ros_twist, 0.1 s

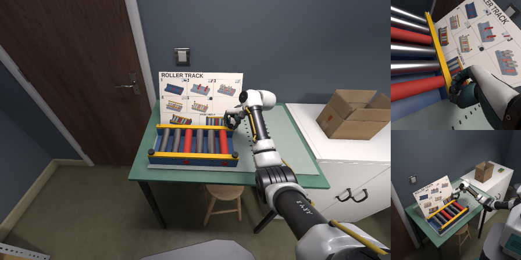R 614 -313 95, 0 0 -100, 86 51 1, 21, tips 15 29 124, 24 65 126, 6 65 126, -10 40 66, -21 39 59. Base. Camera 73 -21 653, 69 -14 -71, -20 -98 0

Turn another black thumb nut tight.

twist: {linear: {x: -0.002, y: 0.004, z: -0.004}, angular: {x: 0.01, y: 0.01, z: -0.61}}
gripper: {position: 0.004}
thumb: {thumb_x: 0.002, thumb_y: 0.021, thumb_z: -0.011}
index: {index_x: -0.006, index_y: -0.017, index_z: -0.007}
middle: {middle_x: 0.000, middle_y: -0.019, middle_z: -0.004}
ring: {ring_x: 0.000, ring_y: 0.000, ring_z: 0.000}
little: {little_x: 0.000, little_y: 0.000, little_z: 0.000}
cmd_vel: {linear: {x: 0.000, y: 0.000}, angular: {z: 0.00}}
